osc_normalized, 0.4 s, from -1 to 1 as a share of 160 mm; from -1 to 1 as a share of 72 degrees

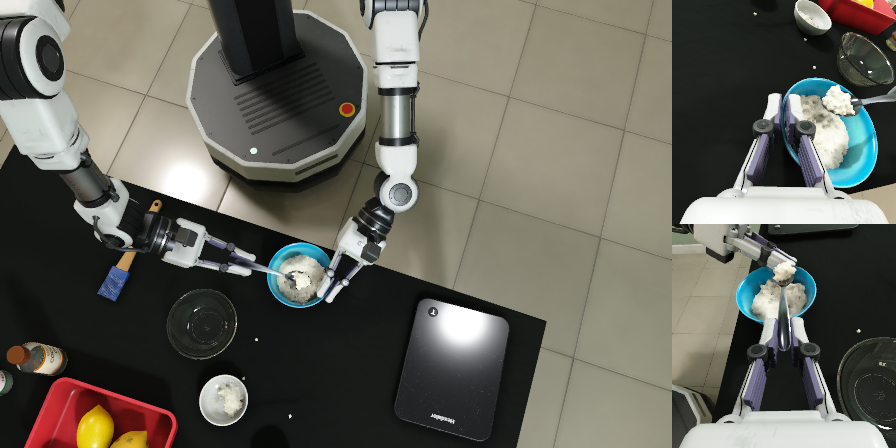R 650 -288 846, 58 69 -43, 76 -65 -3, 12. L 751 -175 812, 41 -81 -41, -76 -56 33, 5. Camera 954 -241 1867, -28 12 -95, 44 90 -1

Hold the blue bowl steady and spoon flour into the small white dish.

[0.103, -0.208, 0.024, 0.002, 0.027, -0.133, 1.00, 0.000, 0.000, 0.000, 0.000, 0.000, 0.000, 1.00]
